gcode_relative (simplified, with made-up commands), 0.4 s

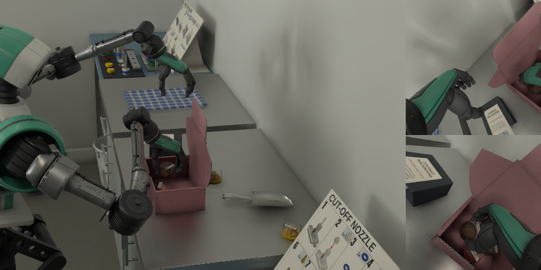R 508 -94 939, 0 -1 -100, 100 -9 0, 47, tips 15 14 124, 21 77 126, 4 76 126, -12 71 122, -27 73 109. L 601 41 1134, 0 0 -100, -87 50 0, 62, tips 15 -8 124, 21 -85 125, 4 -85 125, -12 -86 122, -28 -88 109. Base. Camera -243 -1604 1851, 45 78 -43, 87 -49 4

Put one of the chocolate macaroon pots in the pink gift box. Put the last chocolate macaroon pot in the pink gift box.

T1 G91 G1 X6.2 Y14.9 Z-32.0 A0.0 B-0.2 C0.2 S32.4
T2 G91 G1 X0.0 Y0.0 Z0.0 A0.0 B0.0 C0.0 S62.4
